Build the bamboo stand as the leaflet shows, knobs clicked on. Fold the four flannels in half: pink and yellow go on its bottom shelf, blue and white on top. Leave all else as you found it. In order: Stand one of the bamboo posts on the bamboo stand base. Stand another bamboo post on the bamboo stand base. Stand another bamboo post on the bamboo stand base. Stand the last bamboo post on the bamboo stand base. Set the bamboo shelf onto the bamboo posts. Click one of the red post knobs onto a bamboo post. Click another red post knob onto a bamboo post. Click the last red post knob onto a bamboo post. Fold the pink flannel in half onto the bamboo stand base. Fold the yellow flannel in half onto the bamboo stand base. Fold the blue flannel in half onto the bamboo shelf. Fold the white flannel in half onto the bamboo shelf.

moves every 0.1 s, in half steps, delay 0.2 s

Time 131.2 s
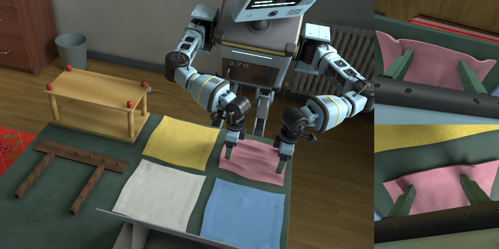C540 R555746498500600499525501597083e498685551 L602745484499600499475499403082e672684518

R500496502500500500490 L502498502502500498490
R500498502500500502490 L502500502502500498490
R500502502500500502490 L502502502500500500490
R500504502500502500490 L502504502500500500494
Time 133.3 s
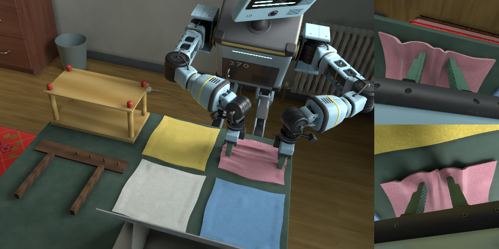C540 R555746499499600500526501597039e498685551 L603745485500600500475500403040e672684518

R498506500500500502495 L500508500500500500494
hold
R498508498
hold
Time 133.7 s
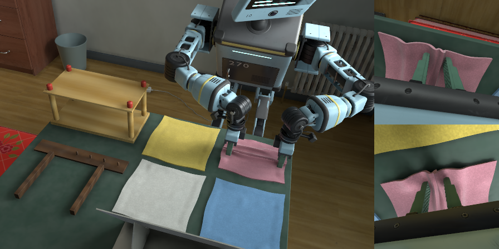C540 R555746499499600500526501597026e498685551 L603745485500600500475500403026e672684518

R498508498500500500490 L500506500502500500490
R498508498500500500490 L500508500502500500490
R498506498500500500494 L500508500500500498494
hold
R498508498
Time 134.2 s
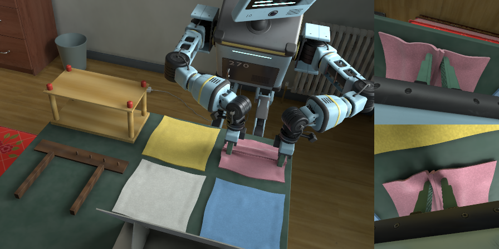C540 R555746499499600500526500597014e498685551 L603745485500600500475500403013e672684518

L502508500502500500500
R498508498498500500493 L502508500502500500493
R498508498498500500493 L500506498500500500493
L500508498
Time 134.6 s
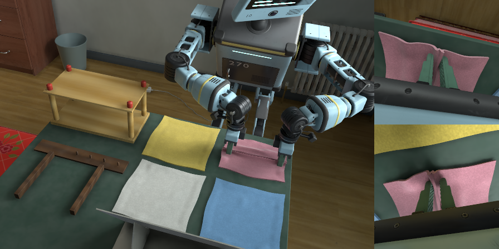C540 R555746499499600500526501597009e498686551 L603745485500600500475500403009e672684518

hold
R498506498
hold
R498508498
hold
hold
hold
hold
hold
hold
R498506498
hold
R498508498
hold
hold
hold
hold
R498506498
hold
R498508498
hold
hold
hold
hold
hold
R498506498
hold
R498508498
hold
hold
hold
hold
hold
R498506498
hold
hold
R498508498
hold
hold
hold
hold
hold
hold
R498506498
hold
hold
R498508498
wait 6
R498504498 L500504500
R498498498 L500498500
R498490498 L500490498
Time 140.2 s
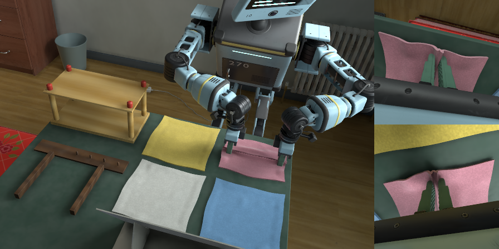C540 R555746499499600499526501597009e498686551 L603745485500600500475500403008e672684518

R498480500 L500480498
R500470500 L500470498
R500462500 L500464500
R500456498 L500458500
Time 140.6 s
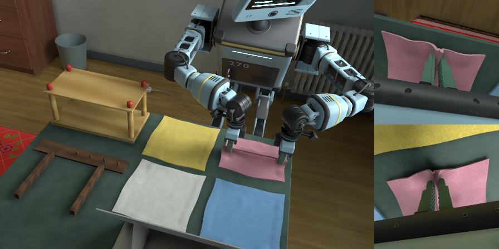C540 R555742499499600499526501597009e498684551 L603741485500600500475500403008e672683518

R500452498 L500452500
R500450500502500500500 L500448498
R498446500 L500446498
R500444500e504466501 L500444498e496470501
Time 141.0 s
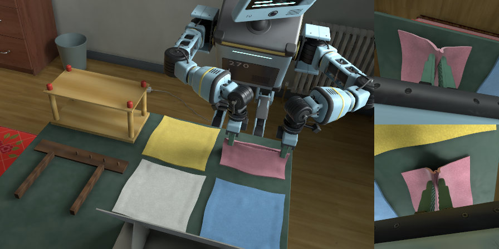C540 R555732499499600499526501597009e498679551 L603731485500600500475500403008e672679518

R500444500e504464503 L500446500e496468501
R501450504e502470502 L503450507e497474504
R503454513 L503454513502500500500e505476505
R509460526 L509460526e513480507
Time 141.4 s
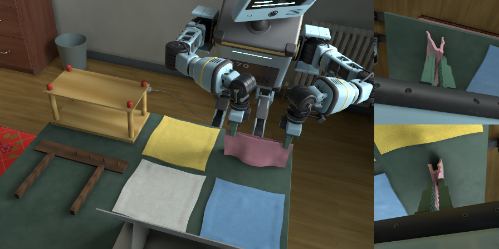C540 R555720499499600499526501597009e499672552 L603719486500600500475500403008e672673518

R512466539 L512466539
R514476552 L516476550
R517476557 L517476557
R518480559 L518480561
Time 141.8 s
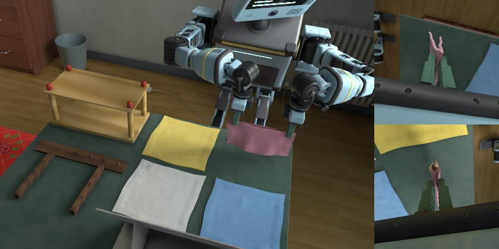C540 R557712507499600499526501597009e496668553 L605712494499600501475500403008e676669520

R518480559 L518480561
R517482555 L517482555
R513484546e490486508 L513484546
R510490533 L510490533e509488508
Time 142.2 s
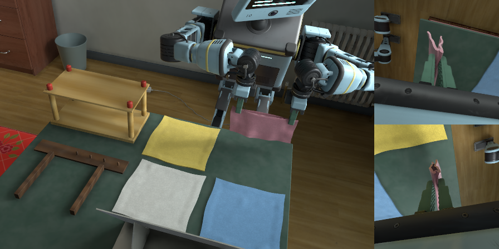C540 R561707521499600499526501597009e493666555 L609707508499600500475500403008e682668523

R506494520 L506494520
R502496509 L502496509
hold
R500500500
